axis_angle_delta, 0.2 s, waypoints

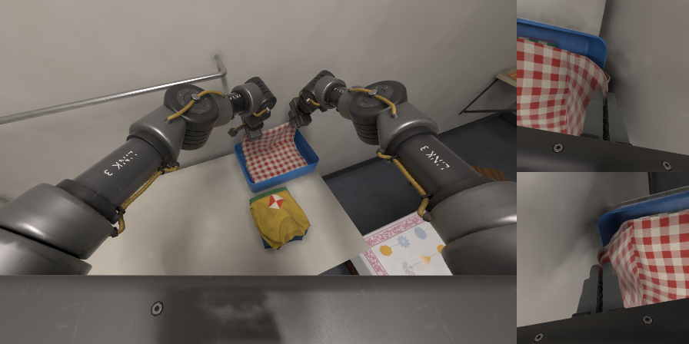R 792 -152 172, 43 17 -88, -82 -32 -47, 3. L 714 44 172, 43 18 -89, 82 33 46, 3. Base. Head 0 56. Camera 121 -1 758, 56 0 -83, 0 -100 0

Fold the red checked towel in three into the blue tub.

right position: -1.0 -0.3 -1.0; rotation: -0.51 0.86 -0.03 1.1; gripper: 0.5
left position: -1.0 -0.2 -1.0; rotation: -0.51 0.86 0.02 1.1; gripper: 0.5
base: 0.0 0.0 0.0
